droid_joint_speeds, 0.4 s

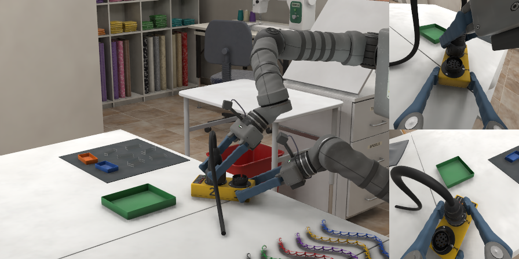R joints 98 13 -112 85 -152 76 72, 726 -29 72, 73 -6 -68, -8 -100 0, 49. L joints 28 17 -29 105 -163 68 -22, 645 23 24, 66 -57 -48, -65 -76 0, 74. Camera 1390 1412 661, -38 -88 -29, -92 40 -1

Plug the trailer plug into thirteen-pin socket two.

[0.00, -0.02, -0.01, 0.00, -0.02, 0.03, 0.02, 0.45, 0.00, 0.00, 0.00, 0.00, 0.00, 0.00, 0.00, 0.48]
